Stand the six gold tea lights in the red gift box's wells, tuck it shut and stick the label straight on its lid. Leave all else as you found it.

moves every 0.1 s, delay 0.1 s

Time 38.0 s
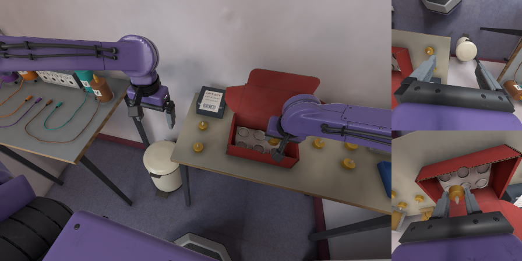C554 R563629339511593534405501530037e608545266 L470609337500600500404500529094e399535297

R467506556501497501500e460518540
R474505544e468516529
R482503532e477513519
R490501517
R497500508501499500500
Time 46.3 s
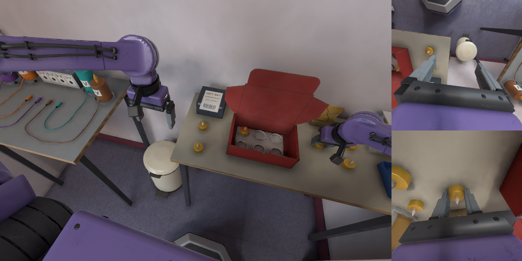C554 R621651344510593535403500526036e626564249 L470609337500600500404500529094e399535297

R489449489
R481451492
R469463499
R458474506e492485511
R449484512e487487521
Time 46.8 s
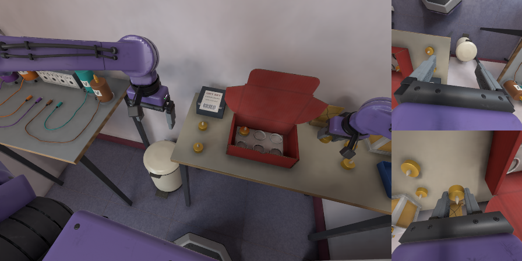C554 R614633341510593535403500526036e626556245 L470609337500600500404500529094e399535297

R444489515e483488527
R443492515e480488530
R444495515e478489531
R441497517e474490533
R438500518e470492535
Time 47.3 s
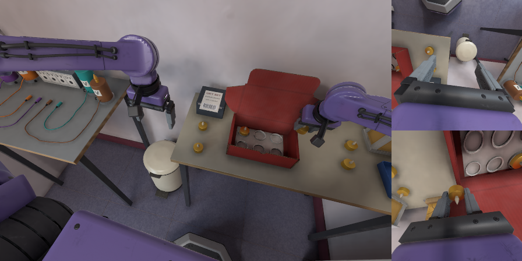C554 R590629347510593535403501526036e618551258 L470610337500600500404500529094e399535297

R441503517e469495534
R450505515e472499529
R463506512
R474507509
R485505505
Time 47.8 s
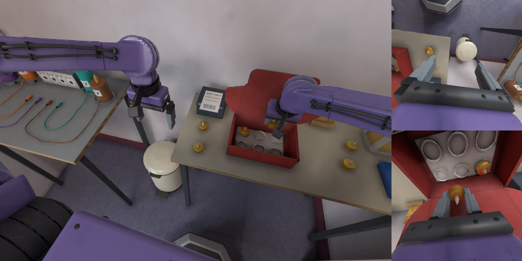C554 R568631354510593534403501526036e606550270 L470610337500600500404500529094e400535297

hold
hold
R500500500
hold
R500502500
R500514499
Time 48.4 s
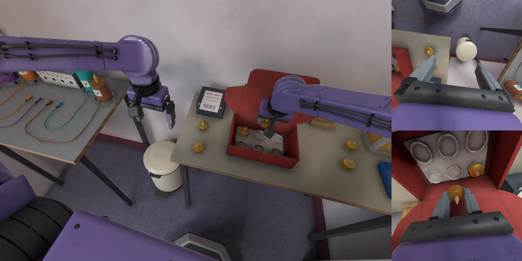C554 R565632355510593535403500526036e604551271 L470610337500600500404500529094e399535297

R501528498
R501537498e499518507
R501537499
R501529499
R501521499
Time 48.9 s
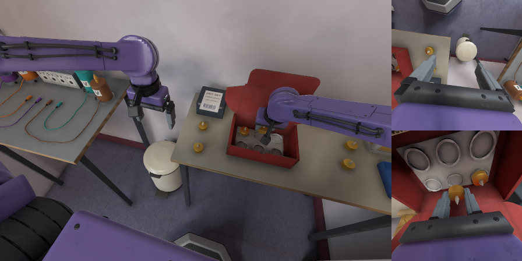C554 R566644354510593534403500526036e604556274 L470609337500600500404500529094e399535297

R500515500
R499513500
R500509500
R500504500
hold
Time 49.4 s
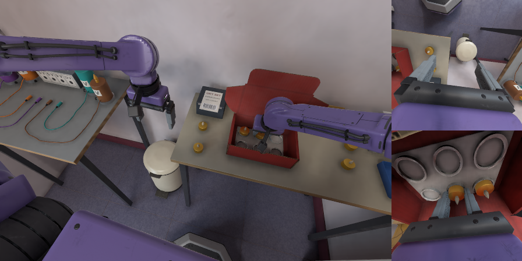C554 R566650354510593535403500526036e603559275 L470609337500600500404500529094e399535297

hold
R500500500500500500510
R500500500
hold
hold
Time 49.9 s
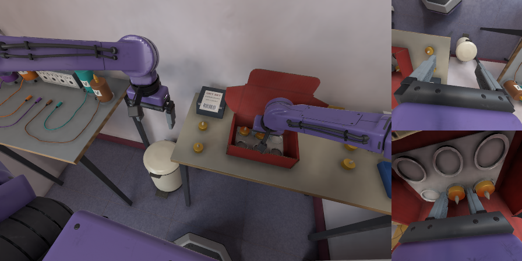C554 R566650354510593535403500526046e603559275 L470609337500600500404500529094e399535297

R500496498
R498478491e508489491
R498458483
R506450477
R519456474500500500504
R537471474e532488462
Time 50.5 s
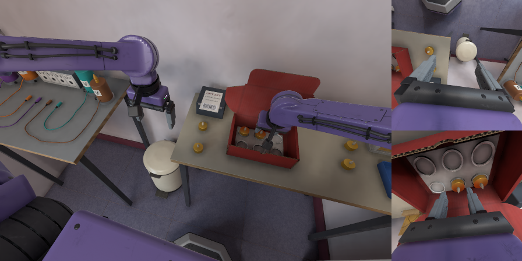C554 R568636348510593535403500526050e609550267 L470610337500600500404500529094e400535297

R550483474500500500504
R561492474
R565497473e535508450
R566501473499500500500e532514450
R566505473e528518451
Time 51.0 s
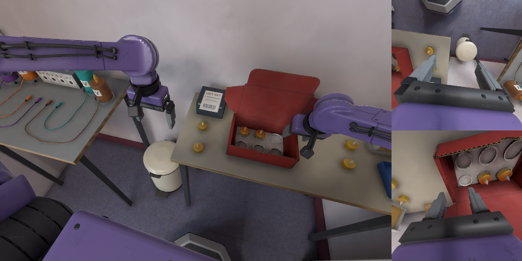C554 R592631337509593536403500526054e624551247 L470609337500600500404500529094e399535297

R565508474e523519453
R564511475e518520457
R563514476e514520460
R562517476e511520463
R561518477e508520468
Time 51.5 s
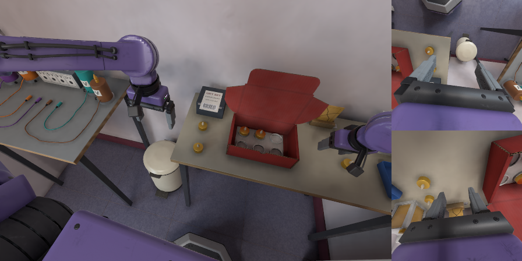C554 R619636326509593535403500525054e632560228 L470609337500600500404500529094e399535297

R558517478
R546514482
R532510487
R517505493
hold
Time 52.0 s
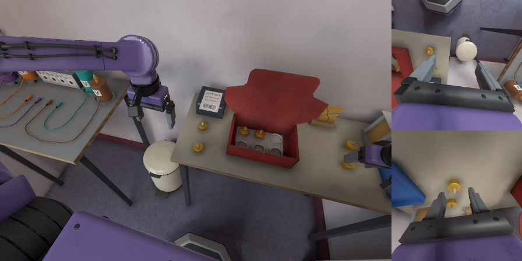C554 R638641319509593535403500525054e634565219 L470609337500600500404500529094e399535297

hold
hold
R501513505
R502526510
R503532512
R502526511
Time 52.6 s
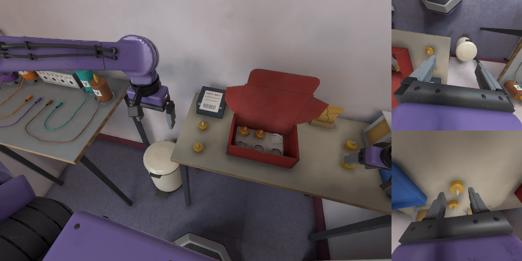C554 R639647321509593535403500526054e633565225 L470609337500600500404500529094e399535297

R501515506
hold
hold
hold
hold
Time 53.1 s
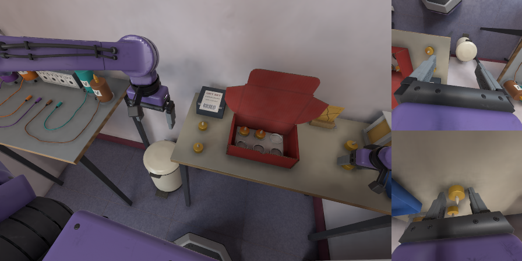C554 R639652323509593535403500526054e633565227 L470609337500600500404500529094e399535297

R500500501500500500476
hold
hold
hold
R500496500
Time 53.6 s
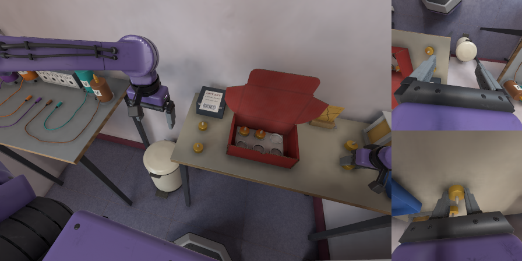C554 R639652323509593535403500526036e633565227 L470609337500600500404500529094e399535297

R500477500500500500493
R498456500500500500504
R491445503e500490488
R482448508e499490496
R468462516
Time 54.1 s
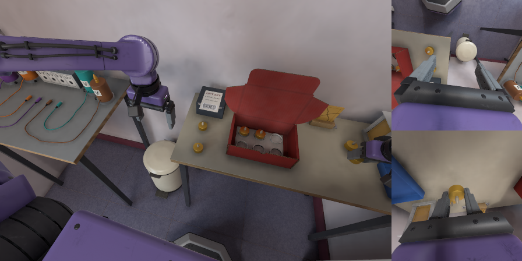C554 R637636324509593535403500526036e633562224 L470609337500600500404500529094e399535297

R457473523
R447484527
R443488529
R441492529e486484539
R440495528
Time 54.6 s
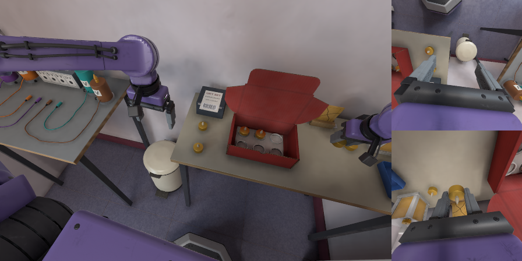C554 R616628335510593535403501526036e629554237 L470609337500600500404500529094e399535297

R439500528
R438503529
R442506527e474492543
R448507524e475497538
R460509519
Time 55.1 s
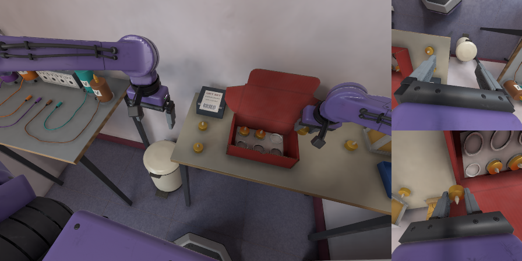C554 R590629346510593534403501526036e618550256 L470609337500600500404500529094e400535297

R471508514
R484506508
R493502504
hold
hold
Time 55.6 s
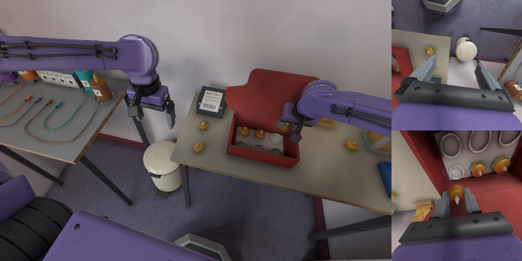C554 R582631351509593535403500526036e613549262 L470609337500600500404500529094e399535297

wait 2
R499514499
R497528499
R497539499e498517510
R497537500e498518510
R498529500
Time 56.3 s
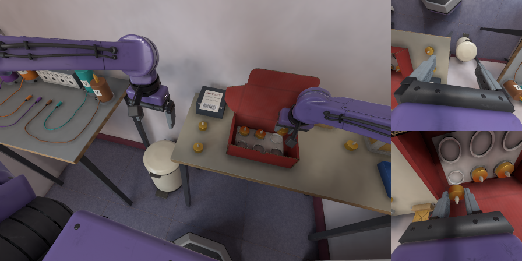C554 R581640350510593534403500526036e613554265 L470609337500600500404500529094e399535297

R499521499
R499515499
R500513499
R500509500
hold
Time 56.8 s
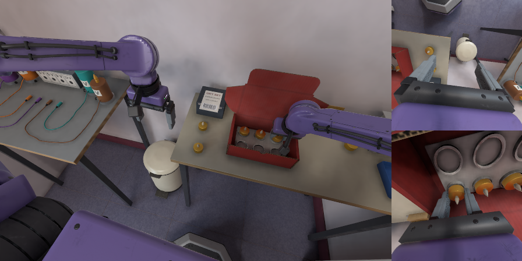C554 R581649350509593535403500526036e612557267 L470609337500600500404500529094e399535297

hold
hold
R500499500500500500510
hold
R500500500
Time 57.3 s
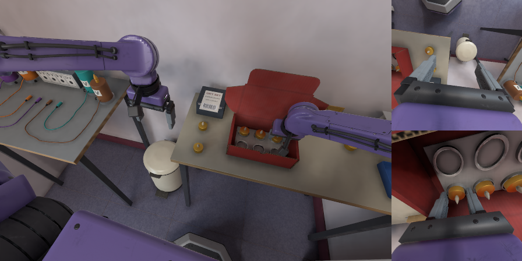C554 R581650350509593535403500526046e612558267 L470609337500600500404500529094e399535297

hold
R500496500
R500477500
R500454500e505480487
R500437499e506474483
R501436496500500500503e506475482
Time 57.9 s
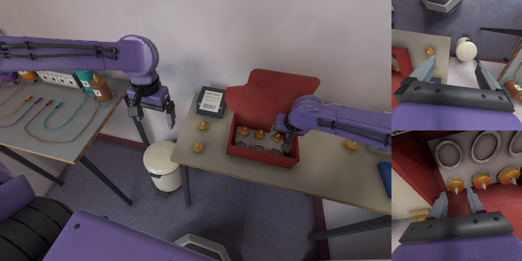C554 R581638350509593535403500526046e613552264 L470609337500600500404500529094e399535297

R506449491499501500500e507479481
R513468484498503500505
R526494475497506501500
R539514469497508502500
R551525472496508502500e524514471
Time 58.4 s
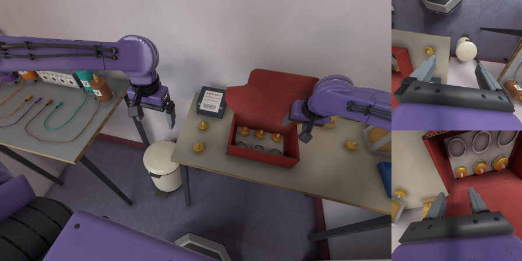C554 R589626343510594533405500531054e619547254 L470610337500600500404500529094e400535297

R557524480497507502500e521518475
R558520489497506501500e516518482
R557515495497506501503e511514487
R558513499497506500500e508514492
R561512501497506500500e506514496
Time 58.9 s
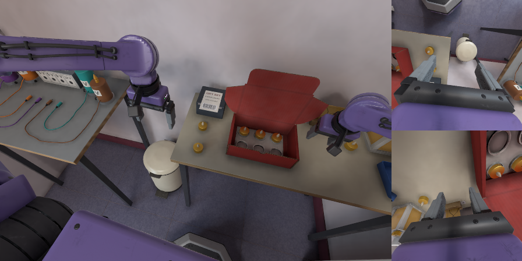C554 R613635337511596527408499540057e626554246 L470609337500600500404500529094e399535297

R565511503498506500500e504514500
R567511503498506501500e503516503
R567511504498506501500
R562511504498505501500
R549508503499504500500
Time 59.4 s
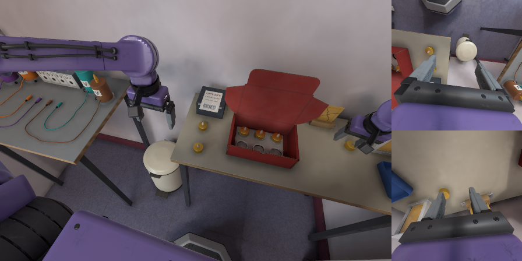C554 R642640339512597522412499548057e626561247 L470610337500600500404500529094e399535297

R535505502499503500500
R518502502
R507500501
hold
hold
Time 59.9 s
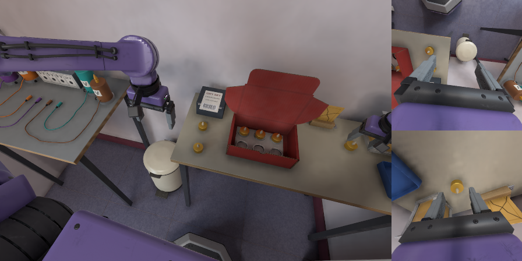C554 R651641340512597521413500550057e625563250 L470610337500600500404500529094e399535297

R502514503
R504527506
R504534507
R503527507
R501515504
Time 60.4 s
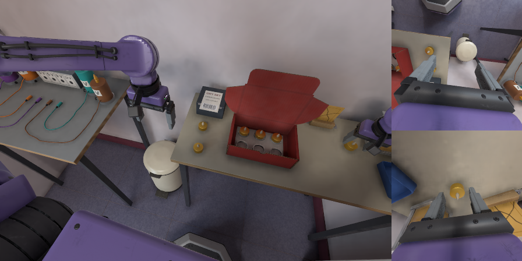C554 R652651342512597521413500550057e623568254 L470610337500600500404500529094e399535297

hold
hold
hold
hold
R500500500500500500473
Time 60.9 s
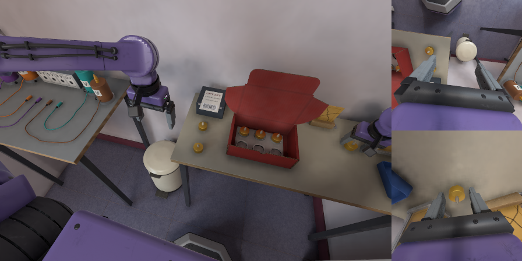C554 R652652342512597521413500550057e623568255 L470610337500600500404500529094e399535297

R500500500
hold
hold
R498497499
R489483497500499500493e505490491
R477468495500499500504e507479483
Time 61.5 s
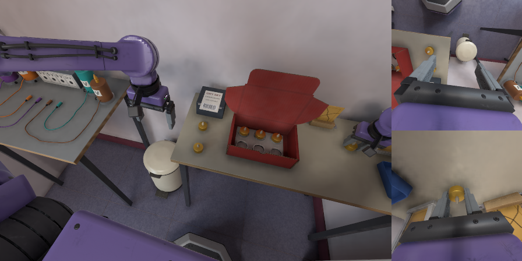C554 R652652342512597521413500550036e623567254 L470610337500600500404500529094e399535297

R462462494500499500500e507474481
R450468494500498500500e504475485
R441475495499497500500e501479489
R437479496e499482493
R436479496499497500500e496481498
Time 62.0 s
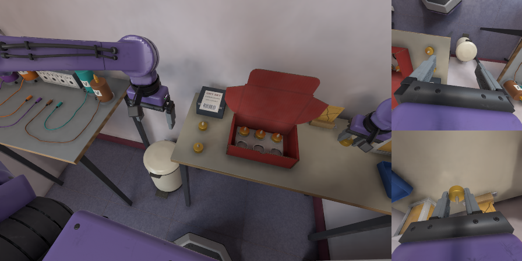C554 R633638340512597522412500547036e625557248 L470609337500600500404500529094e399535297

R437480496e494481501
R440482495500497501500
R443484495500497501500
R441487495500496501500
R437490494499494500500e488485512
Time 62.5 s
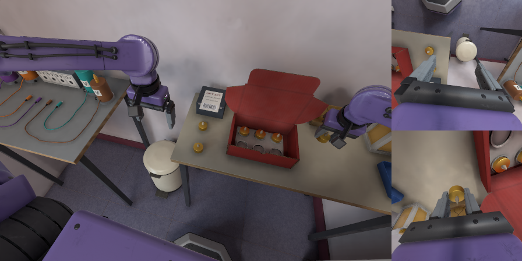C554 R607630338511597523410500544036e622549249 L470609337500600500404500529094e399535297

R433497492499490500500e487489515
R433505491500486500500e488494516
R447510491500486501500e490498514
R464510493500490501500e494500509
R483506496500494501500
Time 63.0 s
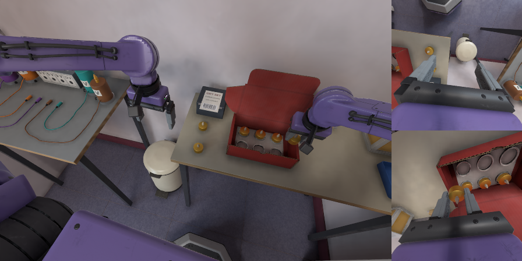C554 R581631334508597524404501529036e618546255 L470610337500600500404500529094e400535297

R493503498
hold
hold
R499514500
R497528499
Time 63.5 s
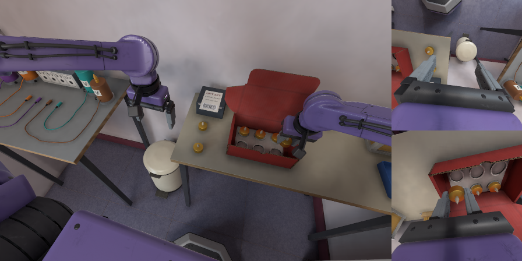C554 R578632334506597524403500525036e617547256 L470609337500600500404500529094e399535297

R496538498e497515513
R497536499e498516512
R498528499e499514509
R499521499
R500515499
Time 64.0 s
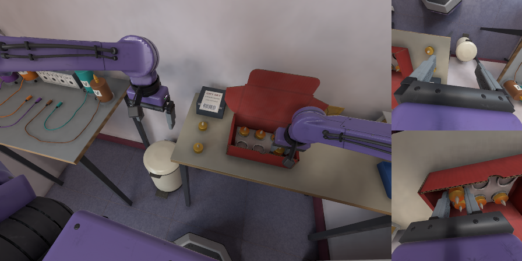C554 R576647333506597524403500525036e616553260 L470610337500600500404500529094e399535297

R500513499
R500509500
hold
hold
hold
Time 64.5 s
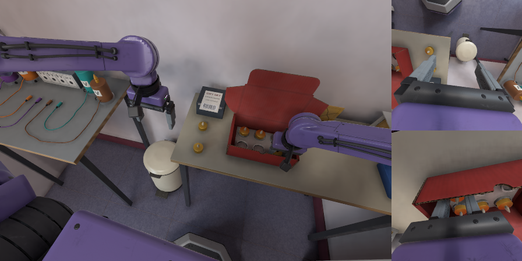C554 R576650333506597524403500525036e616554262 L470610337500600500404500529094e399535297

hold
L501501500
L502505501501500502500e503503505
L505510503502500503500e506506510
L508516505504501504500e510509516
L513522506505501505500e513513521
L517527506506501505500e516517525
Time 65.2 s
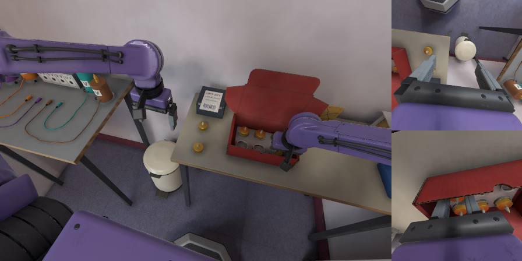C554 R576650333506597524403500525036e616554262 L472613338496600503405496530094e402537302

L522531505507501504500e518523528
L527533504508501502500e518529529
L532535501508502499500e518534528
L536535499508501497500e518539527
L538533496508500494500e517541523
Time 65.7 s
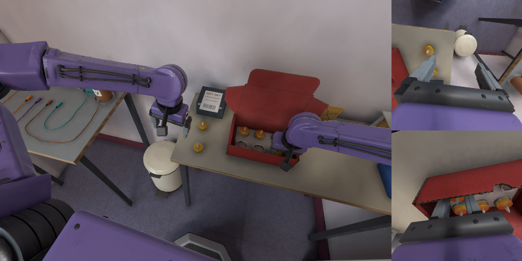C554 R576650333506597524403500525036e616554262 L483627340492599513405488530094e411549314

L538529494507499492500e514542519
L536526493506498491500e513541515
L532521493504497491500e509536511
L527517493503497492500e509530508
L520512494502498493500e504524504
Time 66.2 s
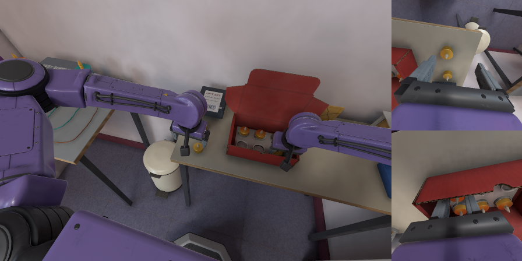C554 R576650333506597524403500525036e616554262 L498639338501598521404495527094e417565321

L513507496502499495500e501516502
L506503498e499509500
hold
hold
hold
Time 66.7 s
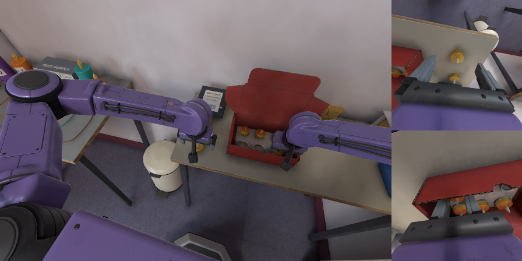C554 R576649333506597524403500525036e616553261 L503640336506597523403500525094e418568321

hold
R500500500500500500510 L500514504500500500462
R500496500 L501527507
R500477500 L501532508
R501455501e502480487 L502526507
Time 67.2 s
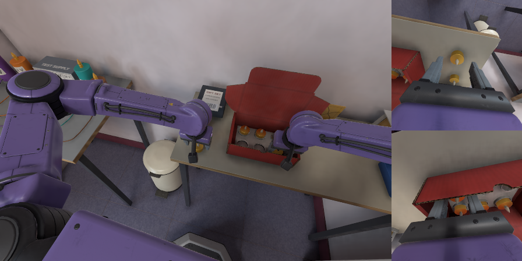C554 R576648333506597524403500525046e616552261 L503645338506597523403500525056e419571322

R502441502500499500500e503477483 L501515503
R503443503500497500500e504481483
R504456505501490502500e507492484
R505471507502484503497e510501485
R505482509503479504500e513510486 L500500501
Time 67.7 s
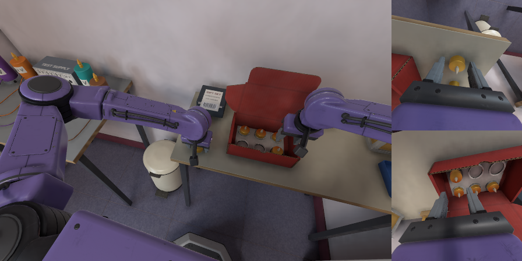C554 R578626335503597525402499519046e619546253 L503651339506597523403500525056e420573322

R506486509504477504500e513513487
R508487509504476505500e513515487
R511487508504476505497e512514487
R516485507504476505500e512515487
R521483504504476504500e512515485
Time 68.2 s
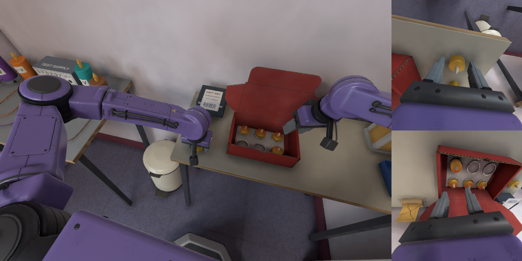C554 R581620338487595529402492484040e624552248 L503650339506597523403500525056e420572322

R527480501505476502500
R533478499505476501500
R540475496505476500500
R546473494505476499500
R551470491505476498500
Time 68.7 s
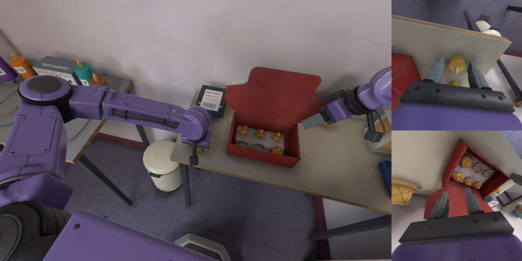C554 R594611338474592528414491450040e628556240 L503650339506597523403500525056e420572322

R554469489505476498500
R555468488505477498500e503502491
R553470488505478498500e502503496
R542476491504483498500
R529483494503488499500
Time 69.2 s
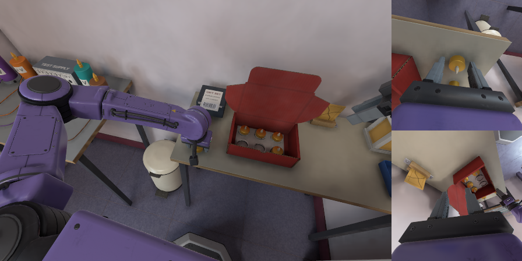C554 R617597334467591526437499423040e630557237 L503650339506597523403500525056e420572322

R515491497501494499500
hold
R501499500
hold
R500500500500500500500
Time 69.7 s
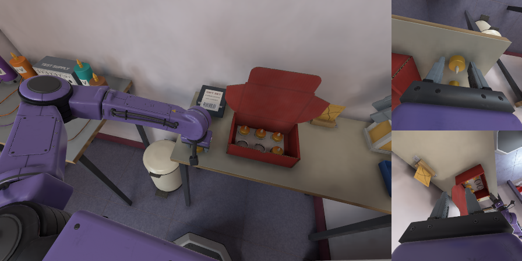C554 R623594333466591524443501418040e629557237 L503650339506597523403500525056e420572322

L500500500500500500474
hold
hold
hold
L500496500
L502477500500500500493e498493499
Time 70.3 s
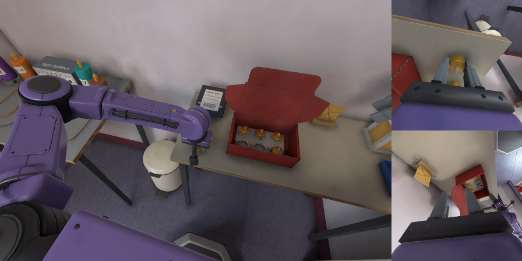C554 R623594333466591525443501418040e629557237 L503650339506597523403500525036e420572322

L506457500500500500504e499481499
L518448500e511476502
L532454499e530477507
L548464500e546481510
L559472500500499500500e556483509
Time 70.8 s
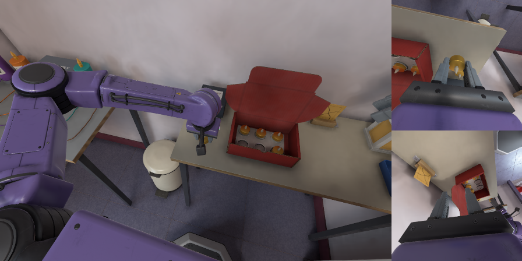C554 R623594333466591525443501418040e630557237 L512632340506597523403500525036e427564324

L564480500e562488506
L565485499e563493502
L566493498e565499498
L567500497e565505494
L566506496e565512490
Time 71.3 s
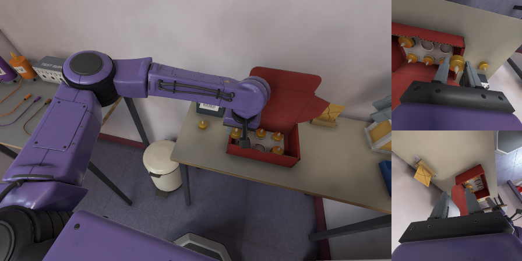C554 R623594333466591525443501418040e629557237 L541626339505597523403499524036e455561325

L563509496e560514486
L550510496
L535507498
L518504499
hold
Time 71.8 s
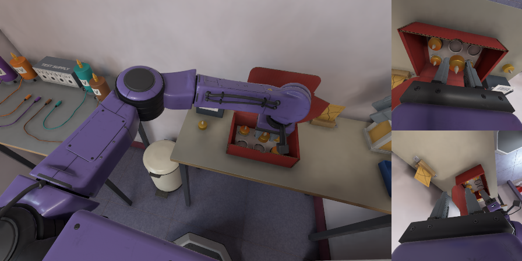C554 R623594333466591525443501418040e629557237 L560630338506597523403500525036e474566319

hold
hold
hold
L500514500
L500528500e503515500
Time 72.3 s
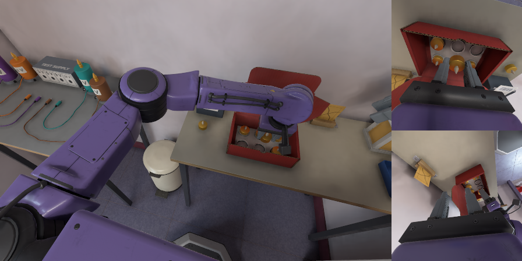C554 R623594333466591525443500418040e629557237 L561631338506597523403500525036e475566319

L501539500e505521499
Re500501500 L501538501e504522499
L501530500e503516499
L500521500e502512499
L499516499e503508499
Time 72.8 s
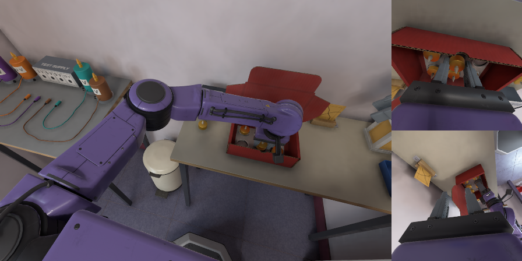C554 R623594333466591524443500418040e629557237 L561645338506597523403500525036e476573319

Re500499500 L500513500e501508499
hold
L500505500
hold
hold
